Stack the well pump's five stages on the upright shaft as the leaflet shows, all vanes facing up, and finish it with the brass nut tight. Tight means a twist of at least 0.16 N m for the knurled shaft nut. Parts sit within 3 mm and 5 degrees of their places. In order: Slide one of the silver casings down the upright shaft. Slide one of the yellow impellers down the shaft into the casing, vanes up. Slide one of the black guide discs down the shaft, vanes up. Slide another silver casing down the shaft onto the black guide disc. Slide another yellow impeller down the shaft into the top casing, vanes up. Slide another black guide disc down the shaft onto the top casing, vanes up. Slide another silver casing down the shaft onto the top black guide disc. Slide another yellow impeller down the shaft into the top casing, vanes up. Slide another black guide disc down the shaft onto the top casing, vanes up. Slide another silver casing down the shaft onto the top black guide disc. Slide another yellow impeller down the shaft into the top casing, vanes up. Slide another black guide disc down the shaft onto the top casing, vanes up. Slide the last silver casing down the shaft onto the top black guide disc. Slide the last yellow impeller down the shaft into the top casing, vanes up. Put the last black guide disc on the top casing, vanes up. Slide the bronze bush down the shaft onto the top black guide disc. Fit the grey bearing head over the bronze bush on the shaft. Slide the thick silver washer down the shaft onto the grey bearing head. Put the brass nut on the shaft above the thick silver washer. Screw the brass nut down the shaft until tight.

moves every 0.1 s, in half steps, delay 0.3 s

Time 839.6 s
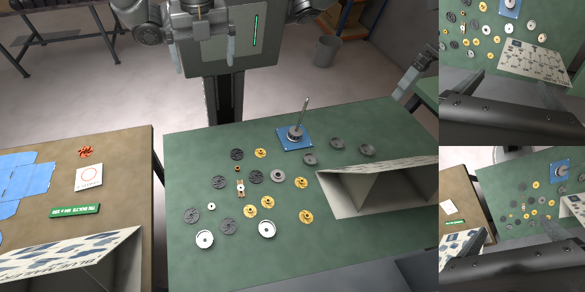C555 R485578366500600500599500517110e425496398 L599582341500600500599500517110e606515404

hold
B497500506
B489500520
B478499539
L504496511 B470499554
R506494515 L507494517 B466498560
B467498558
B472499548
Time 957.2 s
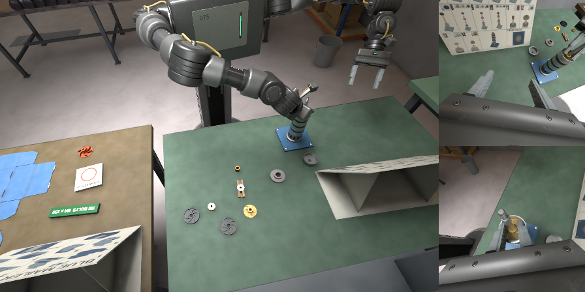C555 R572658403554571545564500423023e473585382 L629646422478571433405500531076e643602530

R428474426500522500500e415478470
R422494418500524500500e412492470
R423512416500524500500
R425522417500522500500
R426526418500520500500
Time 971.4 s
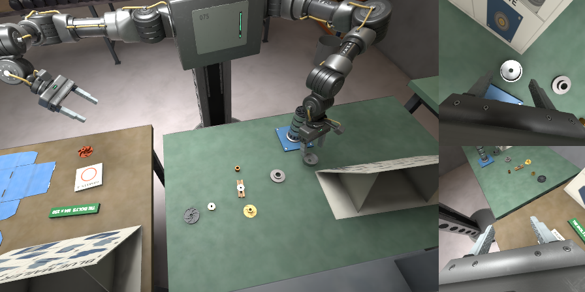C555 R376630388570570489484500401076e334587458 L579683374513597477413500450076e609588427

R434496508501508503500e515442495
R465498504
R486500503
R497500501
hold
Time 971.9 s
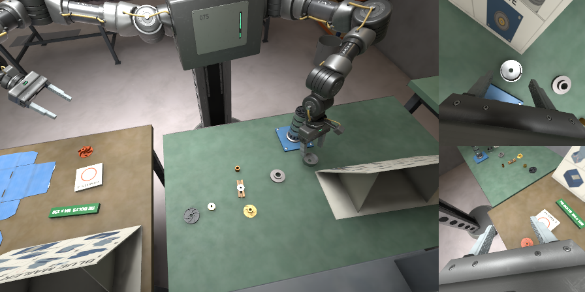C555 R354629390569571484478500403076e337571458 L579683374513597477413500450076e609588427

hold
L505520496
L508540491
L509552489
L507552488
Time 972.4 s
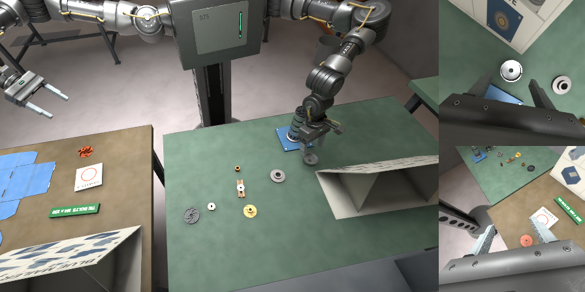C555 R353629391569571484477500403076e337571458 L580683374513597477413500450076e609589427

L505544492
L504532493
L502518497
hold
hold
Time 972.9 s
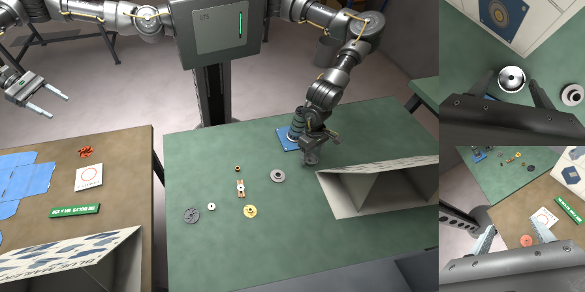C555 R353629390569571484477500403076e337571458 L581694371513597478413500450076e608597425

hold
L502500501500500500460
L502500501500500500460
L500500500500500500460
L500500500500500500460
L500500500500500500460
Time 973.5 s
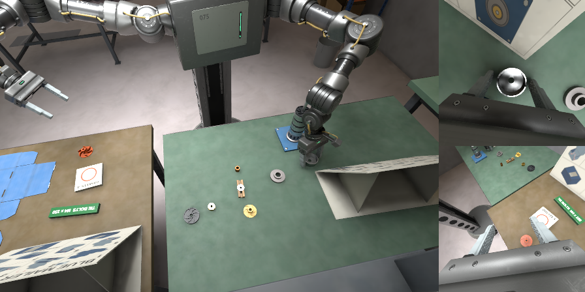C555 R353629391569571484477500403076e337571458 L582696371513597477413500450076e608598425

L500500500500500500490
L500484500500498500490
L500458500500496500490
L501424503500494500500
L499400509500492500500
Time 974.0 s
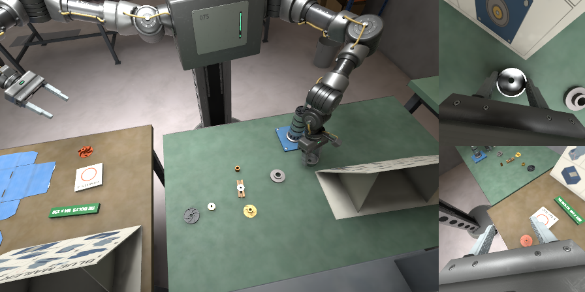C555 R353629391569571484477500403076e337571458 L582695371513597478413500450058e608597425

L496386514500490500500e502424511
L494382520500488500500e500418514
L492382523502486501500e494408517
L491386530502486501500e485390524
L491386537501484498500e479384529
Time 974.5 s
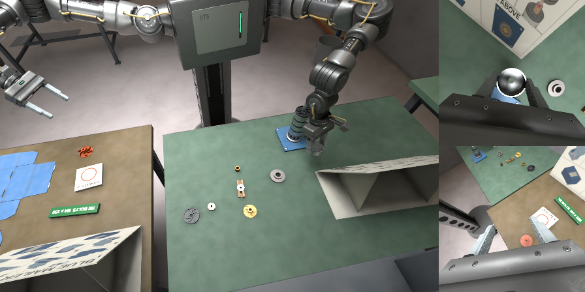C555 R353629391569571484477500403076e337571458 L581671373515596478417500444058e610581428

L487390546501484498500e479388537
L485392554503482499500e479396544
L483396558502482501500e477398552
L482408566502482501500e477406554
L477428578502482501500e486426552
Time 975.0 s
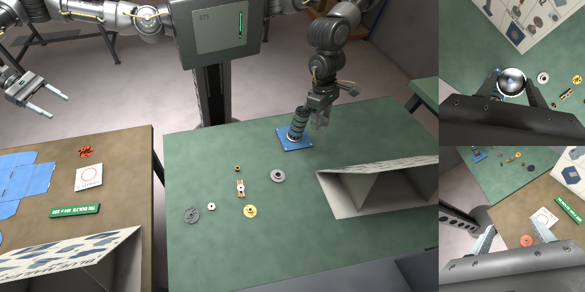C555 R353629391569571484477500403076e337571458 L578644383518596480426500433058e606555436

L478464576503484499500e495458535
L484506556503490499500e501490510
L491526532
L497520512502498501500
hold
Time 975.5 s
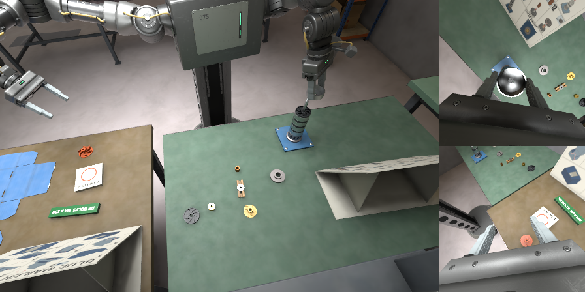C555 R353628391569571484477500403076e337571458 L573630399520596483435500424058e603540446

hold
hold
L493508503
L491518504
L493526503
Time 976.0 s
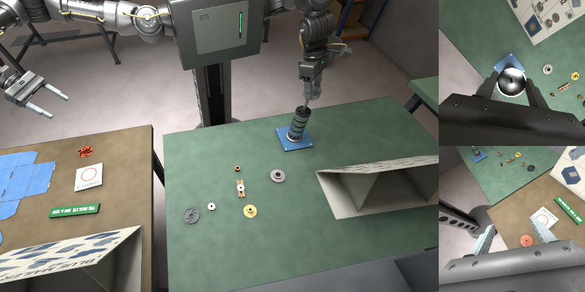C555 R353629391569571484477500403076e337571458 L573633401520597484436500423058e604541445

L497526501
L499528502
L502532501
L502536501
L500542500
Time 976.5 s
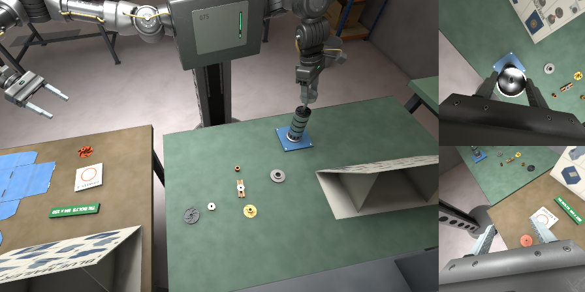C555 R353629391569571484477500403076e337571458 L571639401520597484436500423058e603545442

L500546500
L500550500
L500542500e499524483
L500528500
L502514501
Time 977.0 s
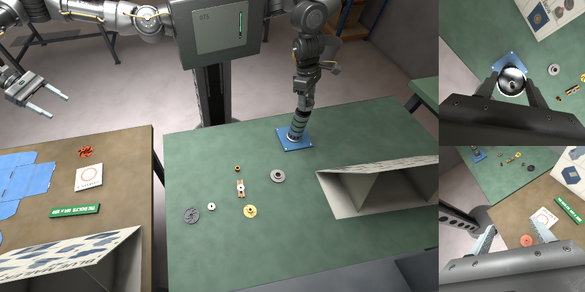C555 R353629391569571484477500403076e337571458 L571650401520597484436501423058e604552437

L499504502
hold
hold
hold
R500500500500500500460 L500500500500500500518
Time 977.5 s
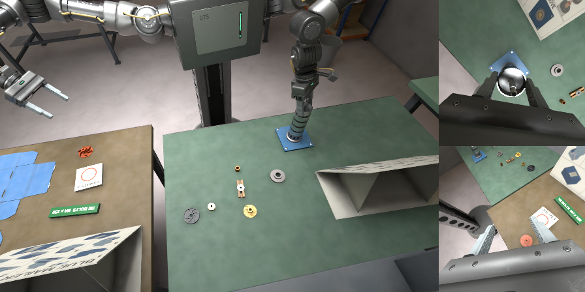C555 R353629391569571484477500403076e337571458 L571654401520597484436500423058e604554435

R500500500500500500460
R500500500500500500460
R500498500498500499467
hold
R502500501500500500500
R514504500 L499486502500502500500
R538510493e494514520 L498460503500504500500
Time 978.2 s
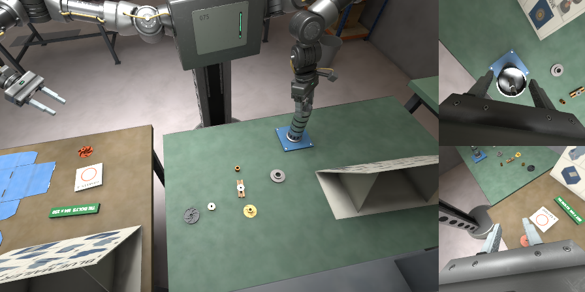C555 R353628390569570484477500403036e337571458 L571654401520597484436500423076e603554435

R562518487e492518531 L514440497500512500500
R586524484500502500500e491532530 L545434486498522499500
R604528481 L576450473498528499500
R609528477 L600474466498526499500
R610530475 L611494471497524498500
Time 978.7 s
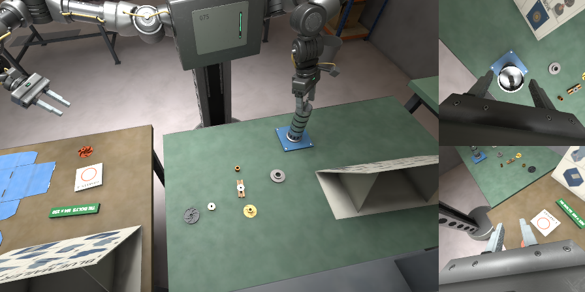C555 R361631389569571484477500403034e336575462 L573645401519597482431500427076e607548442

R607532473 L614504485493524496500e570526565
R606532475 L610508510492524495500e571526578
R606530475498502499500 L604508537490524494500
R607530473 L595510560488524493500
R606530470 L586510573486522491500e579568626
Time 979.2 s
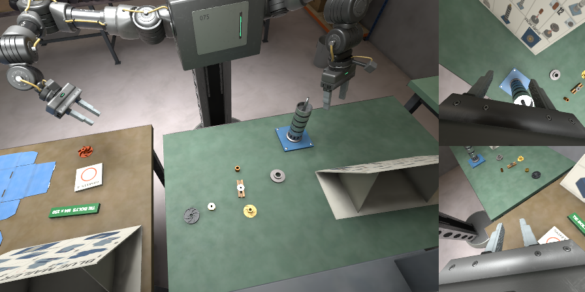C555 R388639383569571484477500403034e334585458 L598641395516596475417500444076e624553458

R606532468 L581510577485520493500
R603532464 L581508577484520492500
R602532463 L583508571481520493500
R600532462 L587510565478520491500
R601532460500502500500 L595510555475520491500
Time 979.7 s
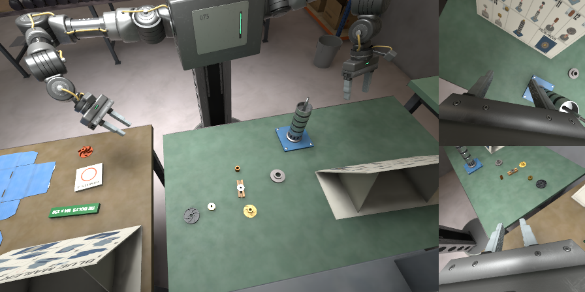C555 R414647375569571483476500403034e336593441 L621643411516591462408500461076e643570491

R601530457 L599510546472522492500
R600532454 L589508535469522492500
R597532452e559536407 L568506524468520494500
R594532448e568534408 L543502515475516494500
R594532446 L519500507
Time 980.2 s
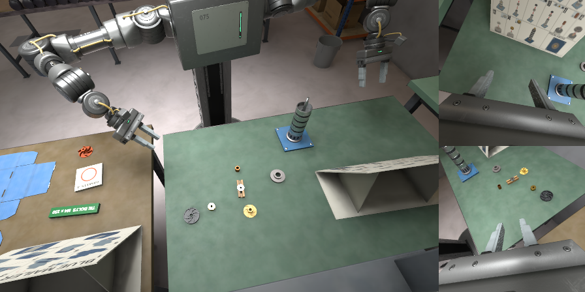C555 R439655365569571483475500403034e346604416 L643645425512580441402500479076e644601528

R594534446
R593534443
R592532440
R591530442
R590530441
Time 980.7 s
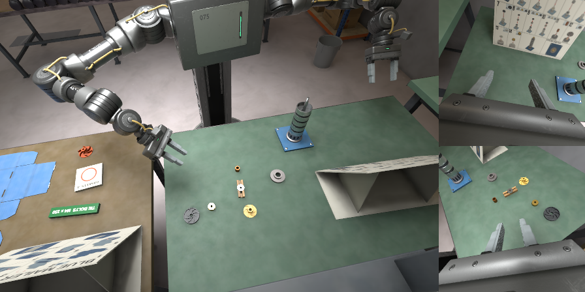C555 R463663352569571483475500403034e365613395 L651646428509571430401501488076e640611536

R586532439498502499500
R586534436
R585536438
R585536438499502502500
R581540440e603506468
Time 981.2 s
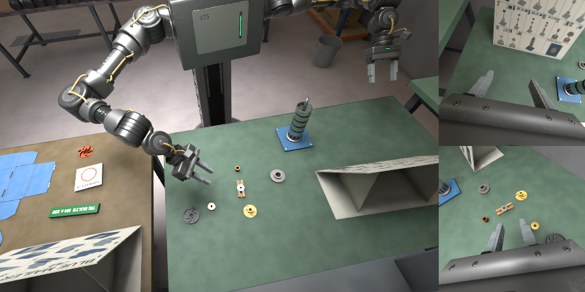C555 R486671338569570483475500403034e388620381 L651646428509571430401501488076e640611536

R569542451e587504479
R547540466
R526532481498502499500
R508518491
hold
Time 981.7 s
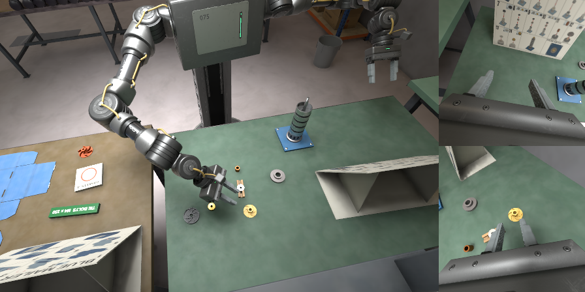C555 R506681324568571482474500403034e411622374 L651646428509571430401500488076e640611536

hold
R498498499
hold
hold
hold
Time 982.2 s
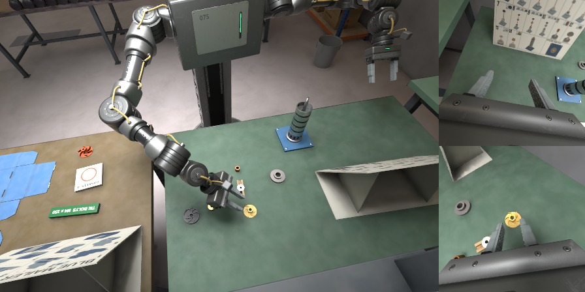C555 R508684322568571481474500404034e413624374 L651646428509571430401500488076e640611536

R498498499
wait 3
R514516497
R528530494
R538540493
R537538490
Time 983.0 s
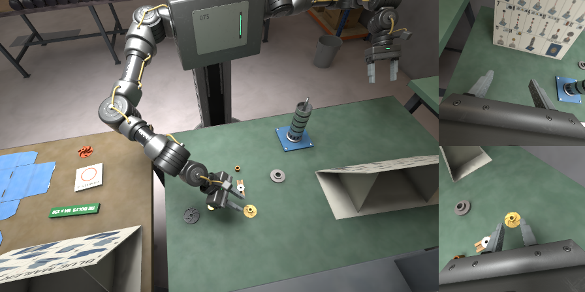C555 R509684322568570481474500404034e414624374 L651646428509571430401501488076e640611536

R530532493
R522524495500500500500
R511512498
hold
R500500500
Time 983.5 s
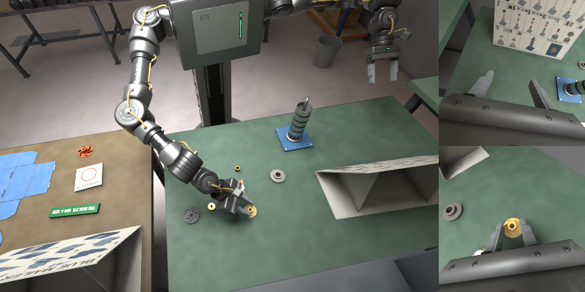C555 R517693320568571481474500403034e425628374 L651646428509571430401500488076e640611536

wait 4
R502500501
hold
hold
hold
R500500500500500500466
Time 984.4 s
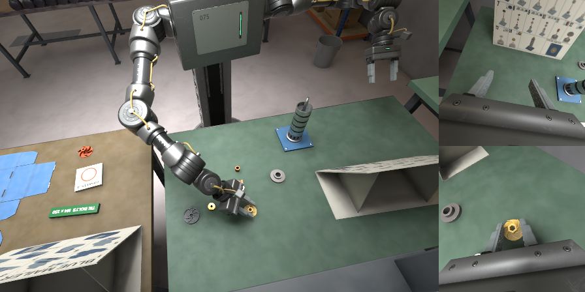C555 R517694320568571481474500403034e426628375 L651646428509571430401500488076e640611536

hold
hold
hold
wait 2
R499486502500496500500
R501462503500492500500
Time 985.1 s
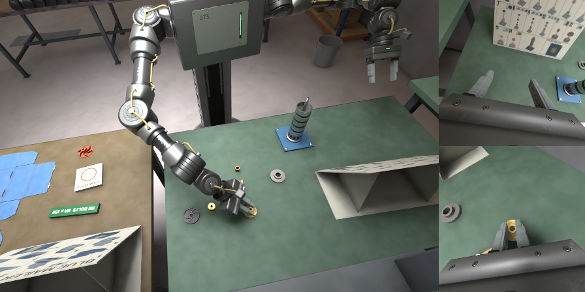C555 R517694320568571481474500403016e426628375 L651646428509571430401500488076e640611536

R510434514500486500500
R522418533500478500500
R533412552500470500500
R542418564500468500500
R550428574502470501500
R553432581502472501500
